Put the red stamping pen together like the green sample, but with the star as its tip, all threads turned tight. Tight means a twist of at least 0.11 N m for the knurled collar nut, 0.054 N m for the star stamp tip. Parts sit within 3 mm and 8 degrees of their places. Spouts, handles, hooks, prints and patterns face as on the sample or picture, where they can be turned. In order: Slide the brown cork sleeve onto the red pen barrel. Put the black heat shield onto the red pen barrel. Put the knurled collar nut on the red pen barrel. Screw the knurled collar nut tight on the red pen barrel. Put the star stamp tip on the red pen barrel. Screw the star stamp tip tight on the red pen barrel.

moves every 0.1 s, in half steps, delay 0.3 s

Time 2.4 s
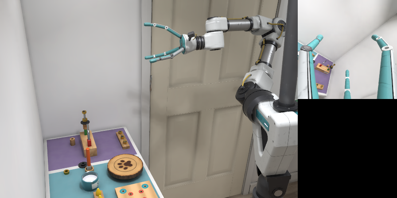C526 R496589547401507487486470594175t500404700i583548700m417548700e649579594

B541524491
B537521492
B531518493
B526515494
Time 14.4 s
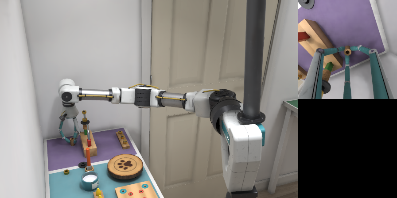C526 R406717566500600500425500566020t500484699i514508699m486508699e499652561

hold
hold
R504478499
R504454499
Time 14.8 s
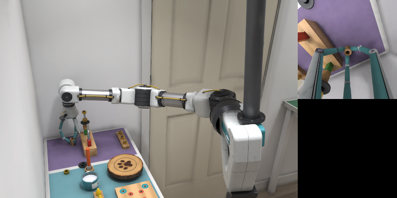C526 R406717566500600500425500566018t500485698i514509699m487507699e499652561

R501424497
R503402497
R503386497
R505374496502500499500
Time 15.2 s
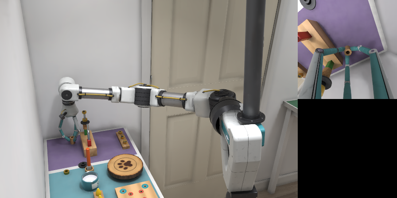C526 R406711566500600500425500566018t500485698i514509699m487507699e499650561

R510368493e487432485
R521368487
R545380475e517448526
R568398464e538456555
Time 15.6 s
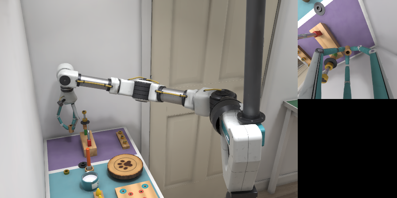C526 R406692565499600500425499566018t500485698i514509699m487507699e497641560

R589424451t500513496i479487491m520491492e560458577
R602448444e570456583
R598470444e569458572
R587484451e560462556
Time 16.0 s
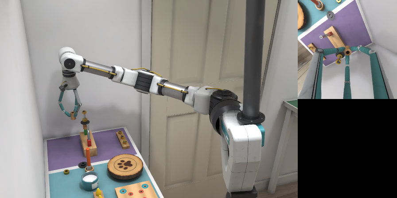C526 R415674561499600501425498566018t500485698i514509699m487508699e502632568

R566494462e544470539
R546498473e529482524
R526500483e514490512
hold
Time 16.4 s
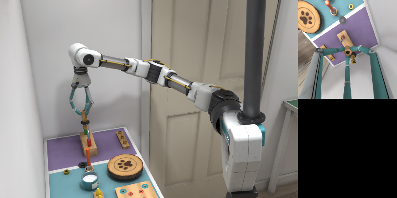C526 R429670552499600501425498566018t500485698i514508699m487508699e513625579

hold
hold
R503496497
hold
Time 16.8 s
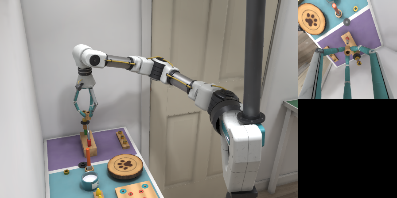C526 R432670551500600501425499566018t500485698i514508699m487508699e515624581

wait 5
R499496498
hold
hold
hold
hold
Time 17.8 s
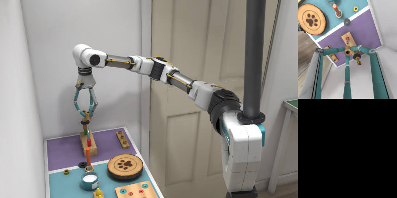C526 R432670550500600500425500566018t500485698i514508699m487508699e515624581

R503498495
R502500493t500512496i478488490m520492492
R501504489499500503500
R500506487
R500506487499500504500
R500506487
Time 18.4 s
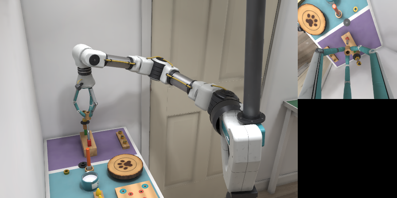C526 R432670550500600500425500566018t500485698i514508699m487508699e515624581

R500506487501500504500
R502508487
R501508489
R502510493499500503500
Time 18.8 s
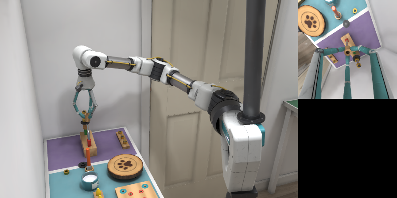C526 R431672548498600500425498566018t500485698i514508699m487508699e515625581

R501510496
R503510497
R503510497
R503512497
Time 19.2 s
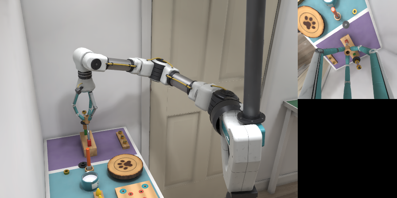C526 R431674547497600500425497566018t500485698i514508699m487508699e516626582

R502512499
R502514499
R502518499
R502520499
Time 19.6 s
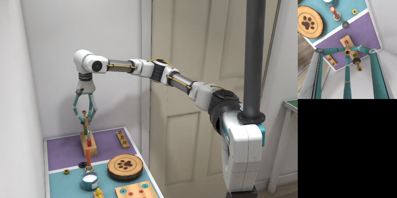C526 R431676547496600500425497566018t500485698i514508699m487508698e516627582

R502524499
R502526499t501510497i476489490m517491494
R502530499
R502496499t501510498i474489490m514490496
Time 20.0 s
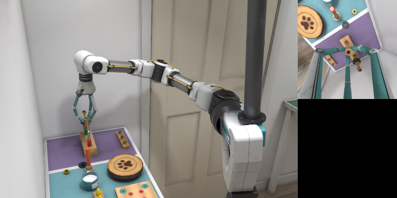C526 R431677547496600500425497566018t500486697i516509699m489509697e516627582

Rt500512496i476487491m515487494
hold
Ri478488491m517489493
hold
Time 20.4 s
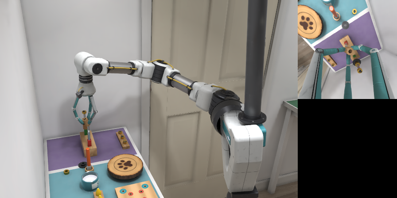C526 R431677547496600500425497566018t500486698i517509700m490509697e516628582

hold
R503500497t500518493i471484487m524486489
R505504496t500528488i460477479m535480481
R505508496502500499500i459477478m536479480
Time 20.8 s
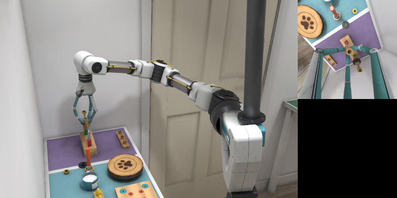C526 R431677547496600500425497566018t500486697i517509700m489508697e516627582

R503512497
R501516497i458477478
R501520497
R502524499
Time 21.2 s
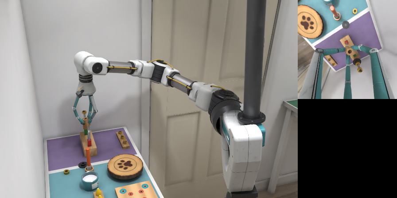C526 R431677547496600500425497566016t500488696i517509700m491509697e516628582

R502528499
R502528499t500525490i455479477m532477483
R504524499i453481477m529475483
R501526497i452483477m528474484
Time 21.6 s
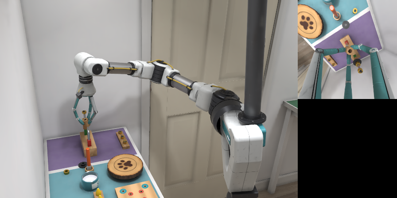C526 R431679547496600501425497566017t500489696i520506700m494511696e516629582

R501528497
R501532497i454480477m529475483
R502532499
R502528499
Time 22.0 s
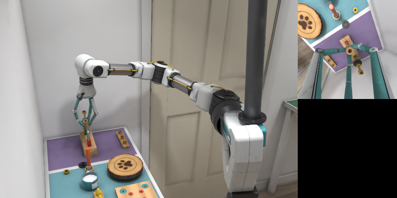C526 R431681547496600500425496566017t500489696i520505700m495511696e516629582

R499526498
R501526497
R501526496t500526489i454483478
R501528496
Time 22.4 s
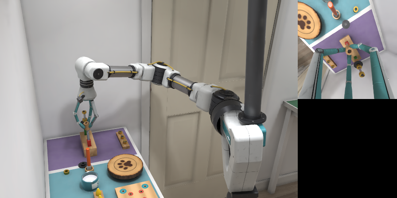C526 R431684547496600500425497566017t500488696i520504700m495511696e517631583

R499530496
R499528496i454482478
R499522496
R499524496
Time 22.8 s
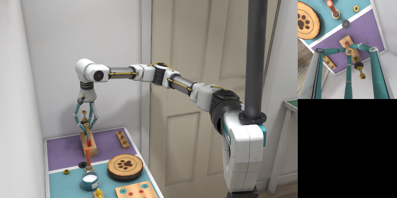C526 R432687547496600500425497566017t500488696i520504699m495511696e517632583

R499526496
R499528496
R499530496
R499524496
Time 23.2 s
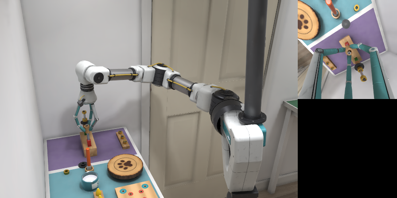C526 R432688547496600500425497566017t500488696i520503699m495511696e517633583

R499524496
R499526496
R498528494
R498526494
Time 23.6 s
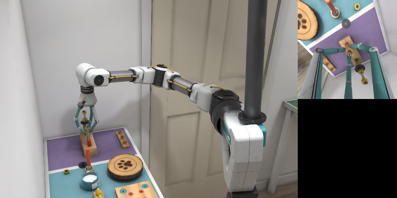C526 R432691547496600500425497566017t500488696i520503699m495511696e517634584

R498524494
R498524494
R498524494e500504500
R498526494
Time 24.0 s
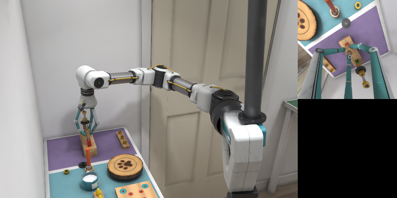C526 R432694547496600500425497566017t500488696i520503699m494511696e517635584

R498524494
R498524494
R498524494
R498524494
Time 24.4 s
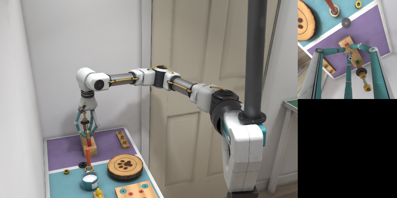C526 R432696547496600500425497566017t500488696i520503699m494511696e518635584

Ri455482479m531476483
hold
hold
R496504495t500517494i470487488m521484490
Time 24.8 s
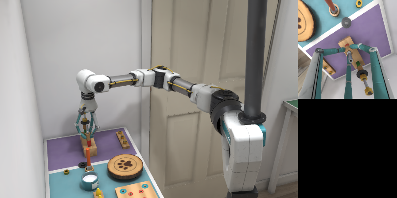C526 R432698547496600500425497566017t500488696i520503699m494511696e518636584

R496498495499496498500t500504499i493497498m505496498
R496496495t500499500i501500500m499500500
R498492494500494500500t500499500i501501500m499501500
R500476494501492502500t500499500i501501500m499501500
R501456496500486506500t500499500i502501500m499501500
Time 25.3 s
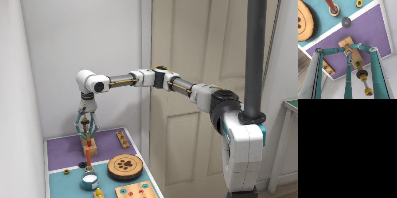C526 R432698547497600500424497565020t500486697i521504699m493511697e518636584

R503422497497472509500t500493500i505505500m492503500
R506398498496456514500t500486501i505508500m485504501
R506376492496438520500t500486502i503508500m485503502e526464517
R505378477495424525500t500493502i501506500m491501502e526466517
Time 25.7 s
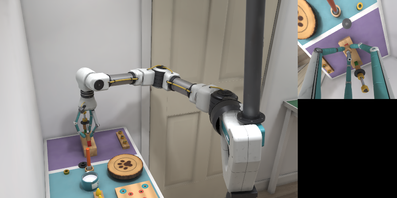C526 R431693547494600499419496559026t500482697i524505700m489513697e519634585

R503424451498420528500
R500492427500420527500
R499558423502432527500
R498596434503444522500
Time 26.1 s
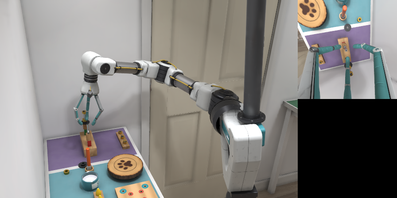C526 R431674543483598492404485523047t500470699i526514700m475516699e523629587

R499616446500466515500i499500500
R499622452m499499500e503546501
R499616456e494540495
R499600463501498502500e494534494
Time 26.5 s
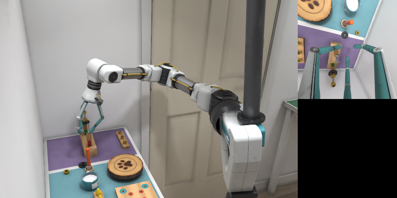C526 R430686532474595486405472489047t500470699i526515700m475516699e525636589

R502576472
R502552480
R502526487
hold
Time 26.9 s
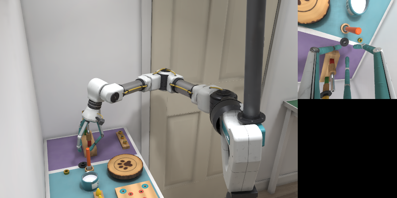C526 R429704525473595486405471487047t500470699i526514700m474515699e524642588

hold
hold
hold
hold
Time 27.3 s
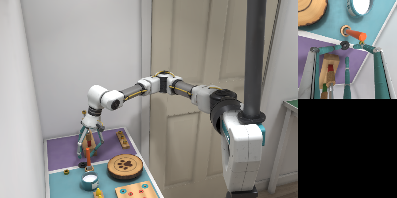C526 R429708524473595486405471487047t500470699i526514700m474515699e523643588

R502498499
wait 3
R497508497505500490500
R492518494510500480500
R486528490517500469500
R486532488520500464500
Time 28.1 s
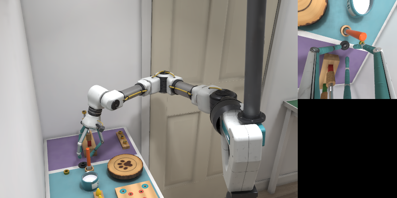C526 R429708524474595486405472487047t500470699i526514700m474515699e523643587

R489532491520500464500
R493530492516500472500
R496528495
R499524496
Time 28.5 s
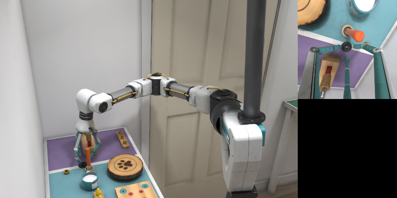C526 R428714523493600495402492485047t500470699i526514700m474515699e510643577

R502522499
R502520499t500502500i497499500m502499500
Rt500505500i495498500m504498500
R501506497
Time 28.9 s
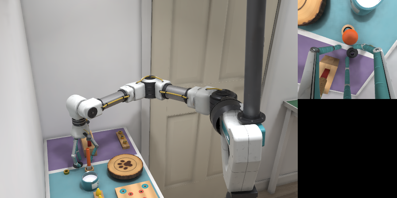C526 R427719523500600500401500485047t500470699i526514700m474515699e506644572

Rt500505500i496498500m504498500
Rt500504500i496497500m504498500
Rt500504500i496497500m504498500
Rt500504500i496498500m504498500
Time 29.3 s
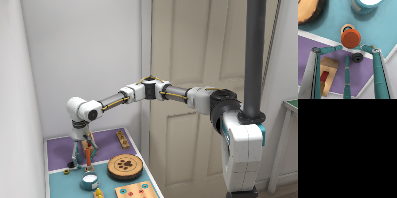C526 R427721523499600500401499484037t500475699i522513699m478512699e506645572

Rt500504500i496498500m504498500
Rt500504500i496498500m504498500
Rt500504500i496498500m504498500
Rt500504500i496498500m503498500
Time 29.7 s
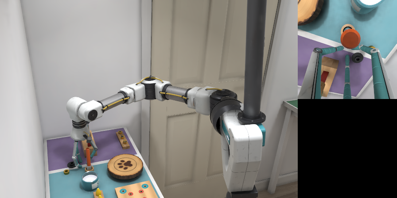C526 R427721523500600500401499484027t500480699i517510699m482510699e506645572

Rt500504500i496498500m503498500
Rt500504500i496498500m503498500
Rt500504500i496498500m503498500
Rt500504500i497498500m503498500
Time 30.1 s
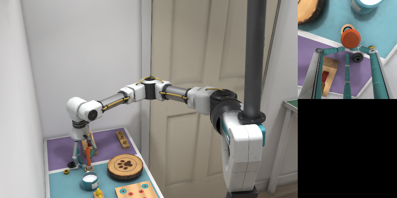C526 R427721523500600500401500484017t500485699i513508699m487508699e506645572

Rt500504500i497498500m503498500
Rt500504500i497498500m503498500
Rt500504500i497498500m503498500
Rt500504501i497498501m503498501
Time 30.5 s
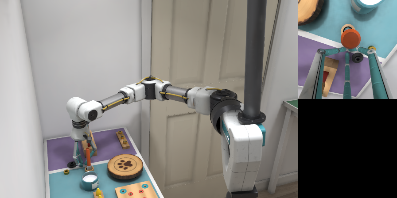C526 R427721523500600500401500484008t500490699i509505699m490505699e506645572

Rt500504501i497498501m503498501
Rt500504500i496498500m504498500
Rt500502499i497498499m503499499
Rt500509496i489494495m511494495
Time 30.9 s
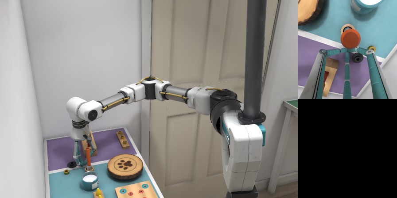C526 R427721523499600500401499484001t500494700i506504700m493503700e506645572

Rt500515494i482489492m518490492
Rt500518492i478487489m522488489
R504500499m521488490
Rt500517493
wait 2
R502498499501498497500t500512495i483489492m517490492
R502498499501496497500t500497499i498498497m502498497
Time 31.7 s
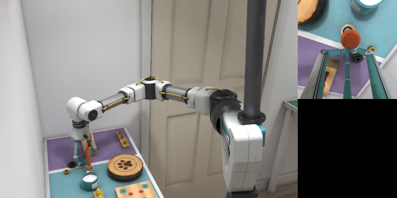C526 R427721523499600500401499484000t500496699i504503699m496503699e506645572

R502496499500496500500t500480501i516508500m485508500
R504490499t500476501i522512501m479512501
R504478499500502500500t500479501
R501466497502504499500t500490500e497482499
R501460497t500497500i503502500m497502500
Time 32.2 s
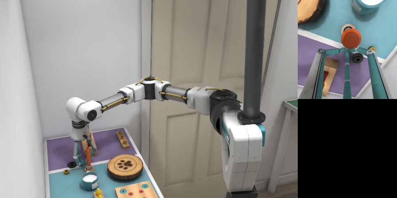C526 R427721524500600500402500483025t500479699i516509699m484509699e506645572

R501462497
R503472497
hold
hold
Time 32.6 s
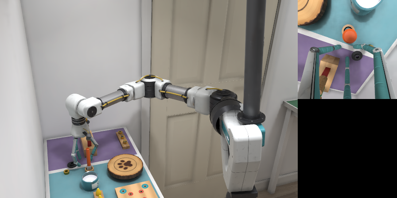C526 R427715524500600500401500484047t500470699i526515700m474515700e506642572

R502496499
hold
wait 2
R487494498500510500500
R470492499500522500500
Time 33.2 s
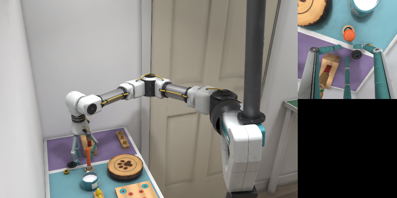C526 R427714524500600500401501484047t500470700i526515700m474515700e506641572

R447488498500540500500
R434490498500552500500
R442506497501548502500
R460528498501536502500
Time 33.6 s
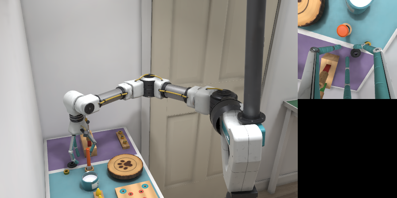C526 R423713524501600500400501495047t500470700i526515700m474515700e503641569

R481538500
R494536500
R499528498
R501522497t500503500i497498500m503498500e499508498
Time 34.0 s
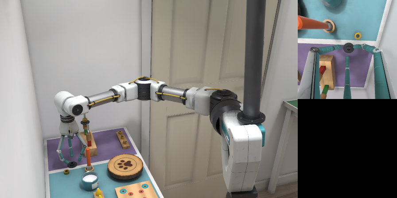C526 R415716524501600500402501518047t500470700i526515700m474515700e498643563

Rt500505500i495497500m505497500
Rt500505500
Rt500505500i495497500m505497500
Rt500505500i495497500m505497500
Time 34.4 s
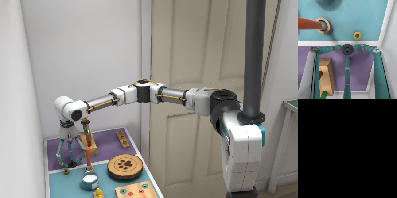C526 R414721524500600500402500519042t500472700i524514700m476513700e498645562

Rt500501499i498499499m502499499
Rt500506498i491495497m509495497
R502502499t500508498i488493496m512494496
Rt500510498i488493497m511494497
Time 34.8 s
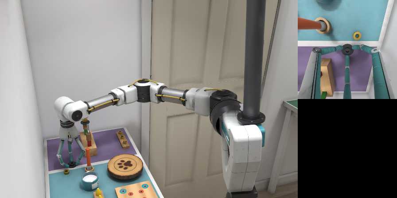C526 R414720524500600500402500519033t500477699i521512700m480511700e498644562

Rt500511498i487493497m513493497
Rt500512497i486492496m514492496
Rt500513497i484491495m515492495
Rt500514496i483490494m517491494
Rt500515496i481489494m518490494
Rt500516495i480488493m520489493
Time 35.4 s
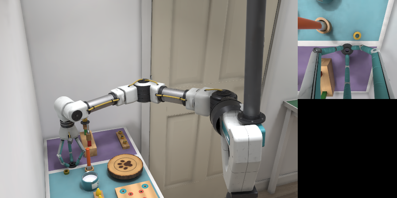C526 R414720524500600500402500519031t500477699i519511699m482510699e498644562

R504492499t500517495i479488492m521488492
R502474499
R502446499
R504418501
R508402506
R512388517e507450510
R518384530e514448519
R524382543e521448525
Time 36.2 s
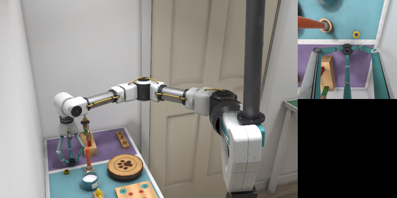C526 R415712524500600500402500519031t500478699i519511699m482510699e499640563

R530388554e527456531
R535392562e530458535
R537400570
R541412575
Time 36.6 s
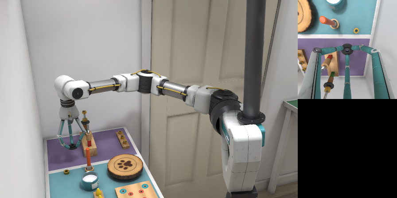C526 R417693530500600500402500519031t500478699i519511699m482510699e502631568

R541432575
R540458571
R533480559
R525494545
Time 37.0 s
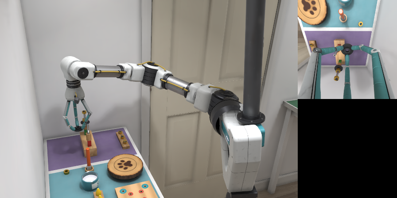C526 R423677542500600500402500519031t500478699i519511699m482510699e508626574

R515500527
hold
hold
R503498497
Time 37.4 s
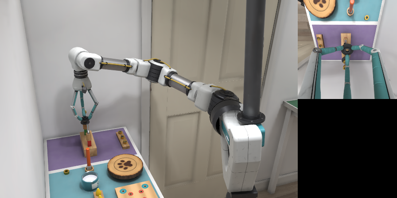C526 R428674552500600500402500519031t500478699i519511699m482510699e513626579

hold
hold
hold
hold
hold
